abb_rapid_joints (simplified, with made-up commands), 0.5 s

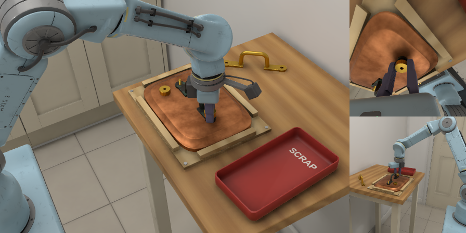R joints 38 31 37 101 -40 65 -154, 548 -102 49, 0 0 -100, -57 -82 0, 24. Torso joints 373. Camera 198 -744 709, 29 69 -67, 89 -45 -8
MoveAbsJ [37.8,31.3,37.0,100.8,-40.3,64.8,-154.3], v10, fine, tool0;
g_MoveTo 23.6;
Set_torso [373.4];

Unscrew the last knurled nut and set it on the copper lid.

MoveAbsJ [39.2,32.1,39.2,100.5,-42.1,65.6,-164.5], v20, fine, tool0;
g_MoveTo 38.6;
